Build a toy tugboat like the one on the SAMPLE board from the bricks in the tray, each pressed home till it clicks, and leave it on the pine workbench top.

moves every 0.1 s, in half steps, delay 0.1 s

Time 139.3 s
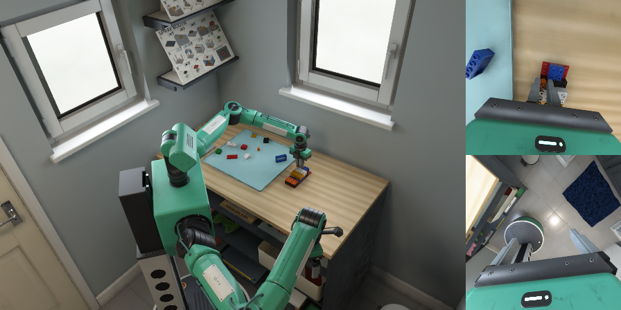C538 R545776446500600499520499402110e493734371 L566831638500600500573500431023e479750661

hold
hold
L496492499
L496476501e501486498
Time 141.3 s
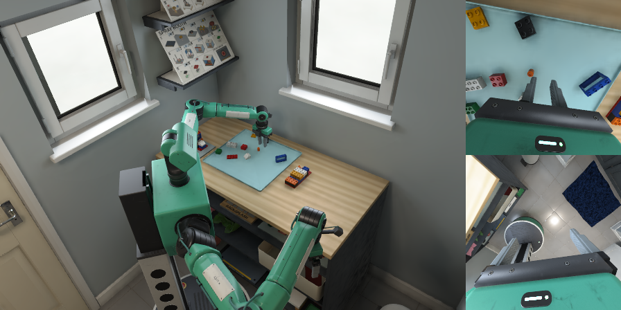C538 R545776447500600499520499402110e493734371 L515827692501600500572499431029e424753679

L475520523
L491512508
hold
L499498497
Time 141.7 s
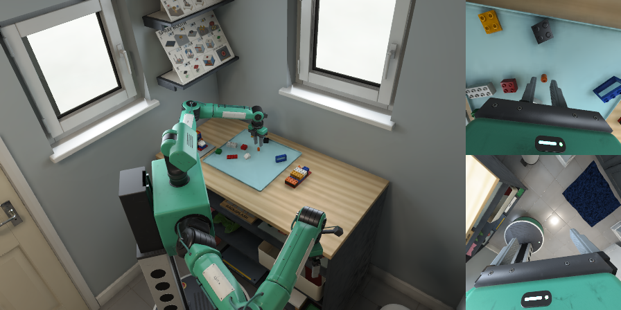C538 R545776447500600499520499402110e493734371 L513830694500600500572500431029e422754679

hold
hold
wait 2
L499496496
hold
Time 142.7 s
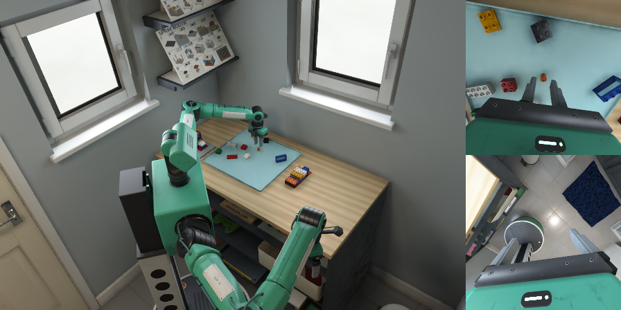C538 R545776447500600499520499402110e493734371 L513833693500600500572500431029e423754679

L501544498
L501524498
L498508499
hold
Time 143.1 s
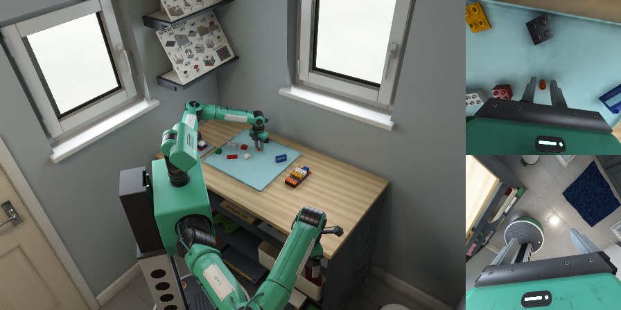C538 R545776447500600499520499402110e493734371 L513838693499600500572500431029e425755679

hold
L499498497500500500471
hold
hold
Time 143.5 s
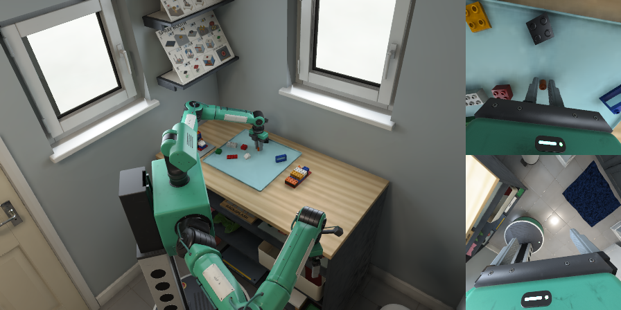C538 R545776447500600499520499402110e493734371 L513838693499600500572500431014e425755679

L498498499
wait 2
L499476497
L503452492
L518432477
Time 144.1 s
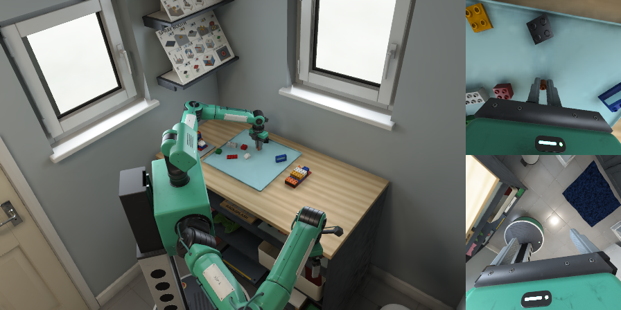C538 R545776447500600499520499402110e493734371 L514832692500600500572500431014e424755679

L537426460
L558446441e554474495
L568472428500498500500
L575490422
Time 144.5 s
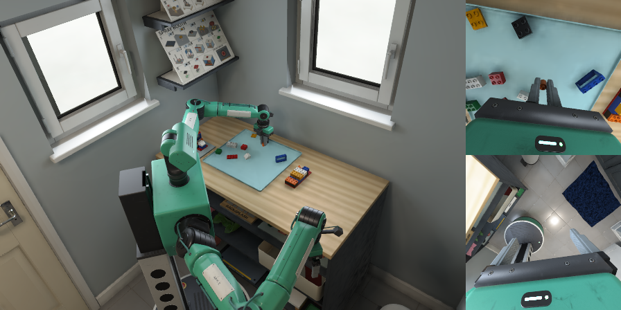C538 R545776447500600499520499402110e493734371 L526823680499600500572500431014e433750679

L574498419
L574498419501500498500
L574498419e586484476
L575496422
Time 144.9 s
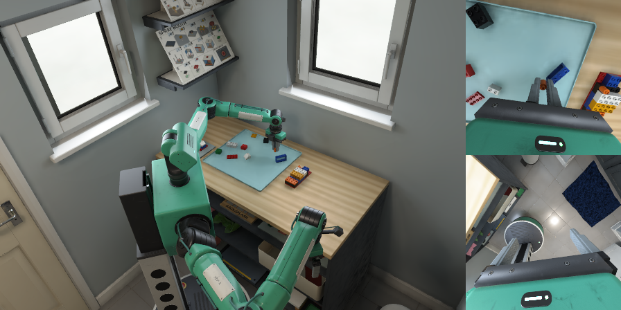C538 R545776447500600499520499402110e493734371 L542823664500600500573500431014e449748675

L575496422
L574498419
L574498419e588494458
L575498422e588492452
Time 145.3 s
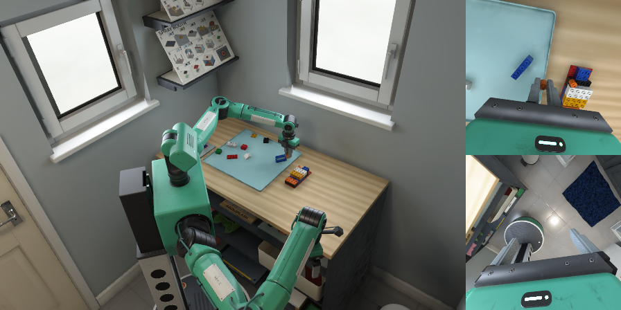C538 R545776447500600499520499402110e493734371 L556823649499600500573500431014e467746668

L572498423
L569500426
L563504431
L546512450
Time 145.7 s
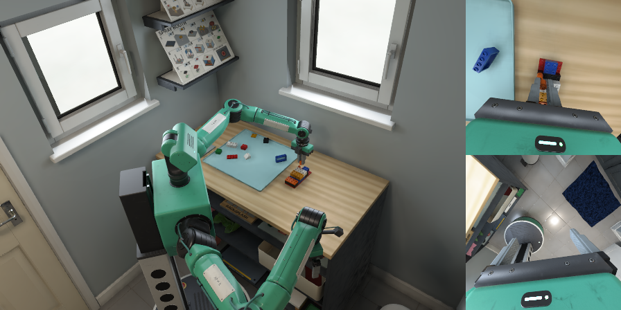C538 R545776446500600499520499402110e493734371 L573824632499600500573500431014e483747658

L527514471
L508510490
hold
hold
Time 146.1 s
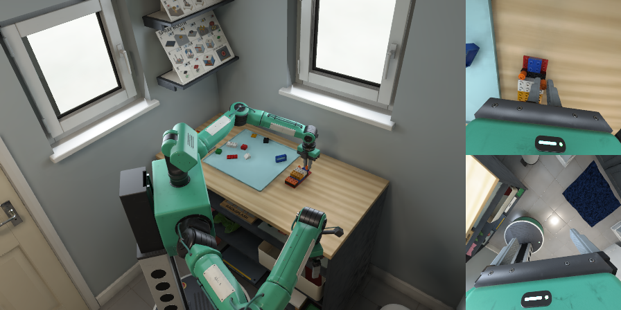C538 R545776447500600499520499402110e493734371 L575826630500600500573500431014e487748655

hold
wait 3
L497500501
hold
hold
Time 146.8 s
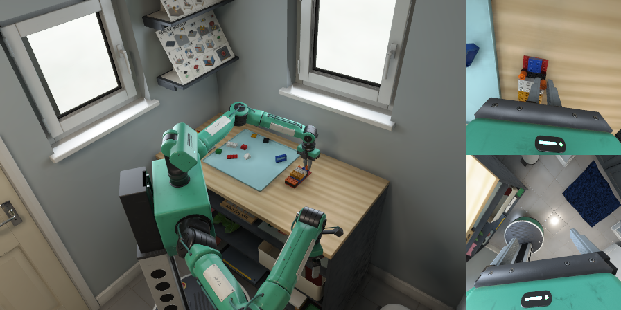C538 R545776446500600499520499402110e493734371 L575826630500600500573500431014e487748655

L497498501
hold
L497500501
L499506502
L499512502
L499514502
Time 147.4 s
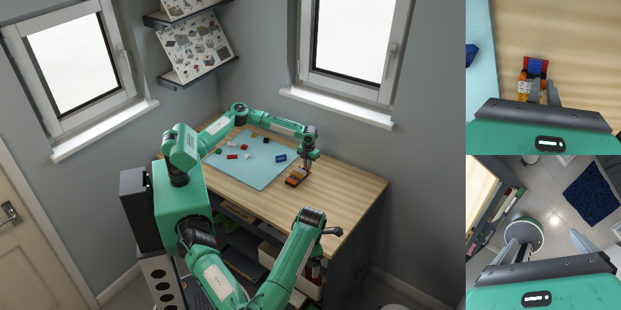C538 R545776446500600499520499402110e493734371 L575828630500600500573500431014e487749655

L498514499e504502495
L496514499
L496510499
L496508499
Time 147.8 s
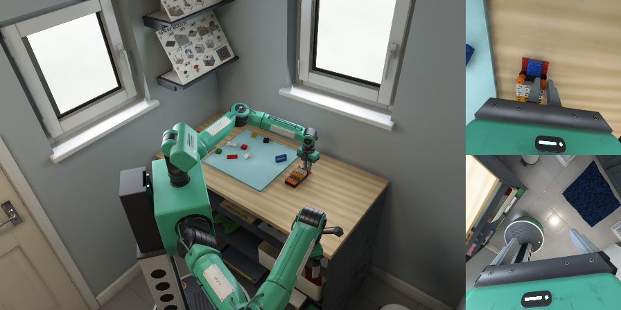C538 R545776446500600499520499402110e493734371 L575830630500600500573500431014e488750654

L498504499
L498504499
L497506501
L497508501
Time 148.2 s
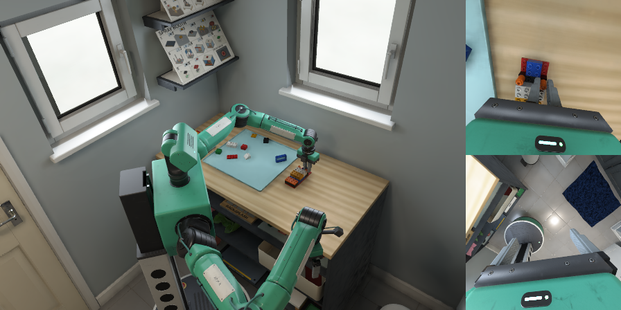C538 R545776446500600499520499402110e493734371 L575832630500600500573500431014e488750654

L497512501
L497516501
L497514501
hold
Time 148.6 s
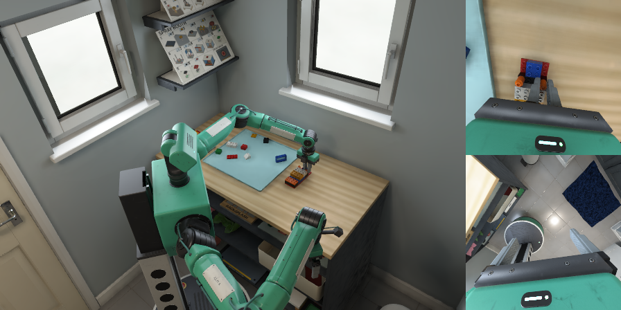C538 R545776446500600500520500402110e493734371 L575832630500600500573500431014e488751654

hold
L497504501
L497498501500498500510
L497496501
hold
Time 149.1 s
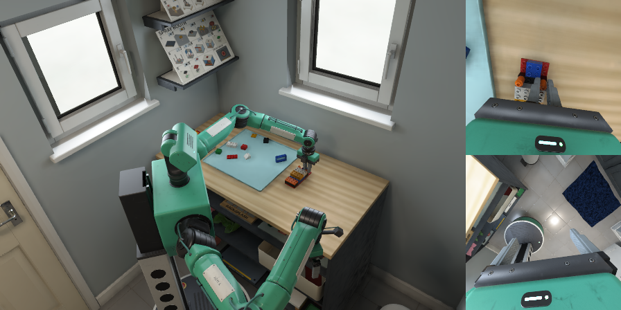C538 R545776447500600499520499402110e493734371 L575833630500600500573500432024e488751654

hold
L496492499
L497474501
L490454505500502500521
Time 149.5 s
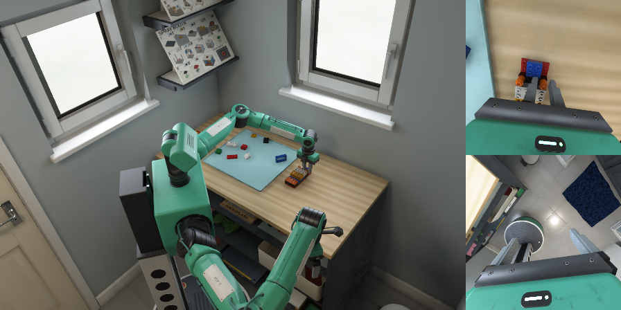C538 R545776446500600499520499402110e493734371 L575831630500600500573500432024e487750655

L461452523e463476528
L427464543500504500500e435478548
L407480557500506500500e415486558
L402492558500510500500e412496555
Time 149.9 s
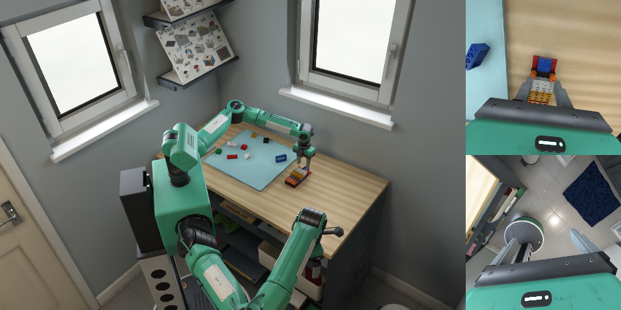C538 R545776446500600500520500402110e493734371 L565823636500600500572500430045e475746663

L402498558500512500500e409500550
L403502556499514502500e407506545
L403502556499514502500e409510539
L401504557499516502500e404514535
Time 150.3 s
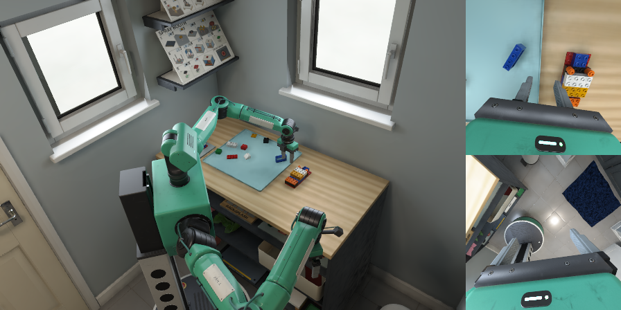C538 R545776447500600499520499402110e493734371 L543823649500600500564500423045e454747673

L403504556500516500500e404516529
L403504556500516500500e397518524
L405502557500516500500
L403504556499518502500
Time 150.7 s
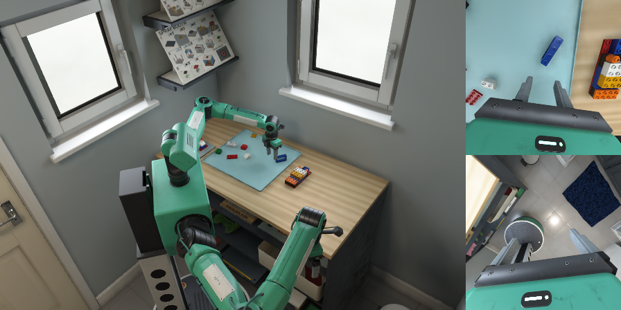C538 R545776447500600499520499402110e493734371 L523824661501600500554499416045e432750679

L401506555499516502500
L403506556500514500500
L408508554502512501500
L416512548502510501500
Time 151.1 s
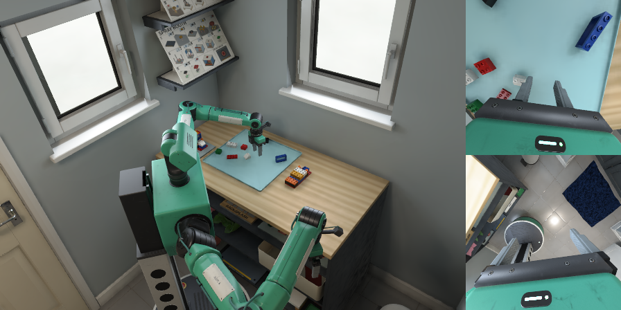C538 R545776447500600499520499402110e493734371 L503826673501600500545500411045e410757679

L440518533500506500500
L464520520499504502500
L485514506
hold
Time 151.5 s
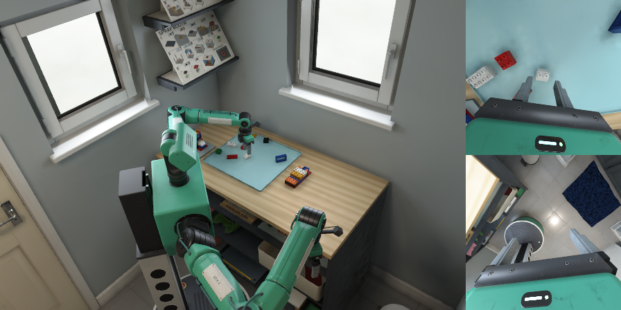C538 R545776447500600499520499402110e493734371 L495829678500600500542500409045e402759678

hold
hold
hold
L500498500
L500506500501500498500
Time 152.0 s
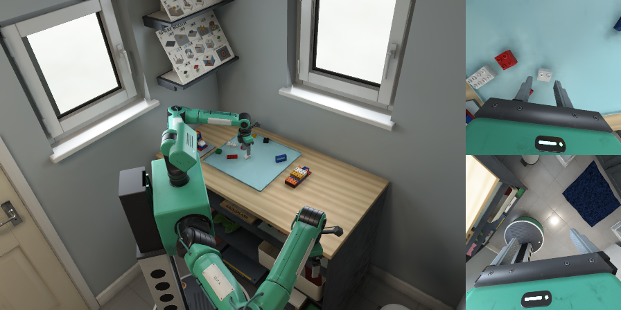C538 R545776447500600499520499402110e493734371 L495830678500600500542500409045e402759678

L503518499
L501526498
L501528498
L498524499
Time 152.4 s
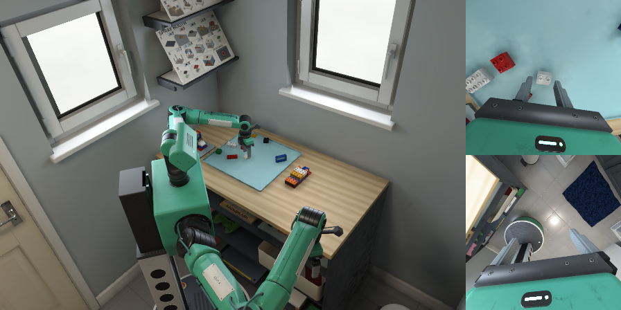C538 R545776447500600499520499402110e493734371 L495835678500600500542500409045e404759678

L498520499
L498514499
hold
hold
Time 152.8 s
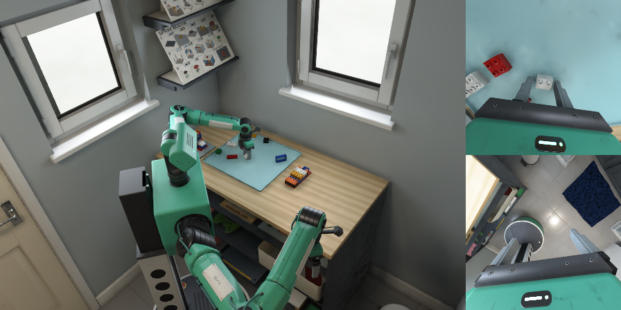C538 R545776447500600499520499402110e493734371 L495838678500600500542500409045e404759678

L498498499500500500472
hold
hold
hold
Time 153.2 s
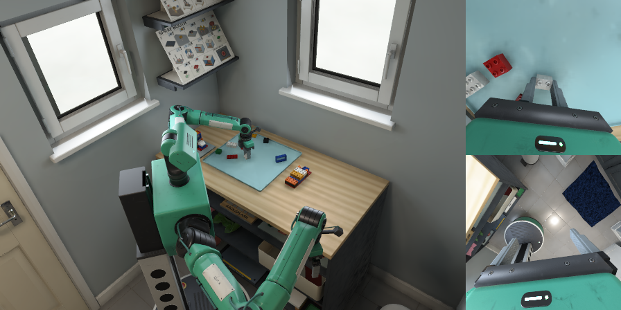C538 R545776447500600499520499402110e493734371 L495838678500600500542500409030e404759678

hold
hold
hold
L499498497
hold
L499496497
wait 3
L499480497501504498500
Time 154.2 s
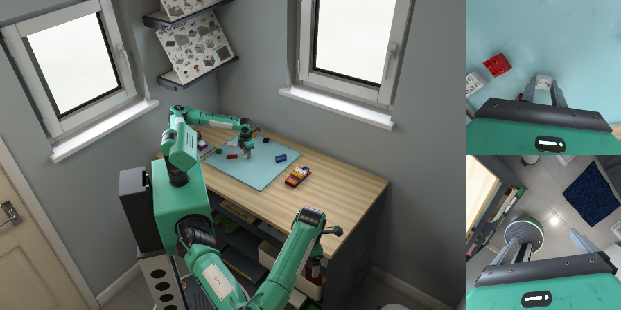C538 R545776447500600499520499402110e493734371 L495838678500600500542500409030e404759678

L501462498501510498500
L503450497500520500500
L509450492499532502500
L519456487500538500500
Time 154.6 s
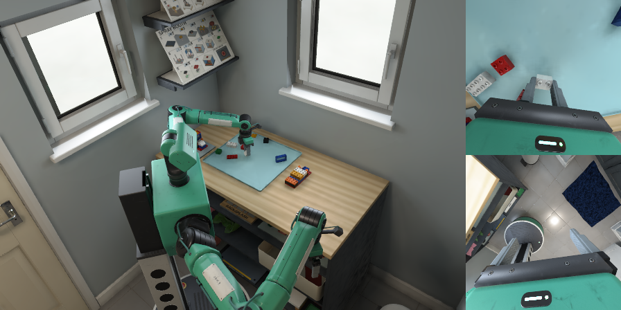C538 R545776447500600499520499402110e493734371 L497828677500600500525500403030e404759678

L529462482500540500500
L536470480500538500500
L541480478500538500500
L544490477500538500500
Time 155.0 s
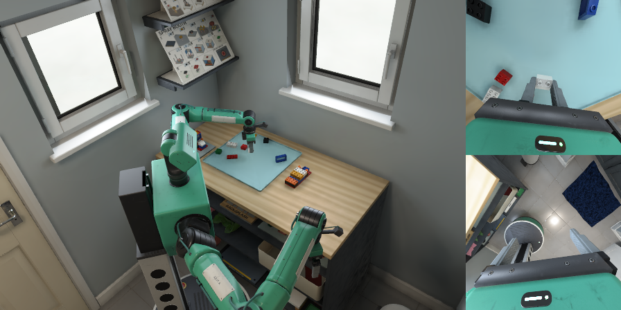C538 R545776447500600499520499402110e493734371 L504823673500600500501500400030e411757679

L546494475500540500500e554480501
L547496474501540498500e557478500
L546496475501540498500
L544498475500540500500
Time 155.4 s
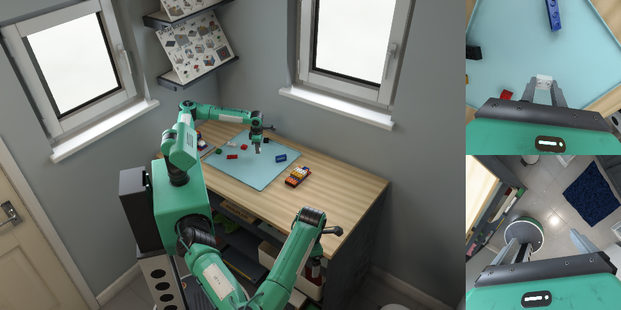C538 R545776447500600499520499402110e493734371 L515823668500600500469500405030e421753679

L544498475500540500500
L544498475500540500500
L544498475500540500500
L544498475500538500500
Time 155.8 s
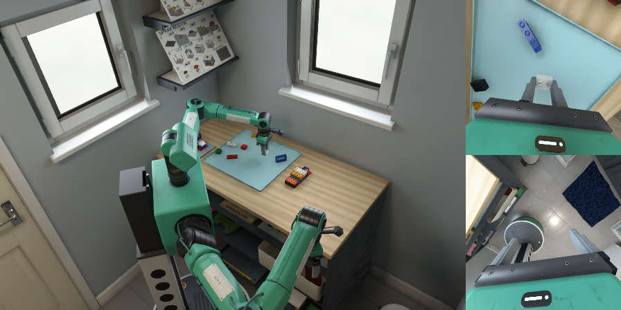C538 R545776447500600499520499402110e493734371 L524823663500600500443500418030e432751679

L546498477501540498500e554484491
L546498475499540497500
L546496475499540497500
L544498475500540500500
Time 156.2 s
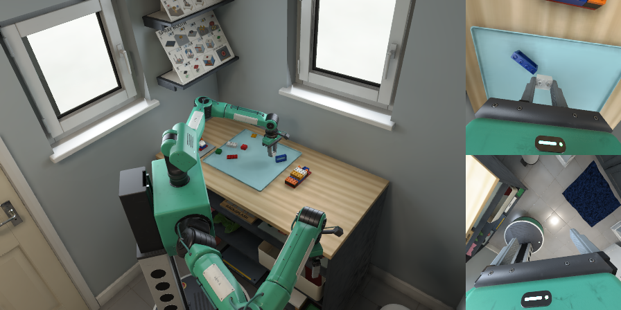C538 R545776447500600499520499402110e493734371 L533823659500600499424500435030e443748677

L544498475500540500500
L544498475500540500500
L544498477501540498500
L546496477501540498500
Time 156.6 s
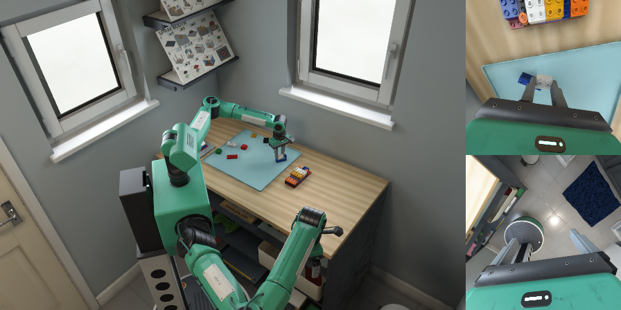C538 R545776447500600499520499402110e493734371 L544823653500600499407500463030e453748674

L546496475500540500500e558492477
L544498475500540500500
L544498475501540498500
L544500477501540498500
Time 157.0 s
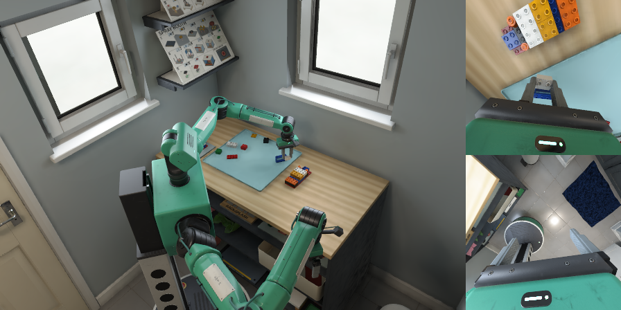C538 R545776447500600499520499402110e493734371 L553823649500600499401500487030e463747670

L544498477500538500500
L544498477500538500500
L546498475500540500500
L544498475500540500500e551502469
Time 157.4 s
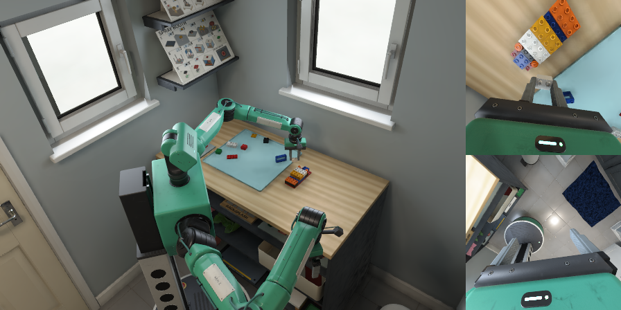C538 R545776447500600499520499402110e493734371 L564823643499600499402499520030e473748665

L542500476501540498500e551502469
L539500479501538498500e544504470
L534504482498538499500e539510473
L528506486498538499500e531510477
